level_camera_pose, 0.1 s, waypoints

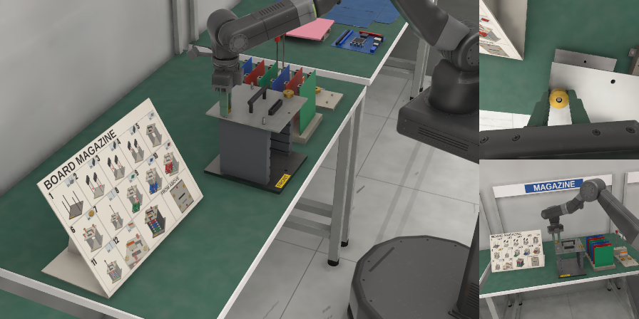R -35 890 1581, 0 100 0, 21 0 98, 27. Base. Camera 1906, 0 55 83, 100 0 0
R491723645500600500521500598027 B500500500

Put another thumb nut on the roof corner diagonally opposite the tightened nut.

R491723645500600500592500538023
